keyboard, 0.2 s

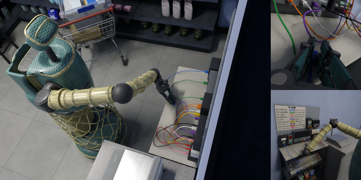R 30 1473 848, 49 31 -81, -86 -1 -52, 15. Base. Camera 1503, -13 83 54, 99 15 0

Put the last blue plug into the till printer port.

> d2 r29 w2 q1 x15
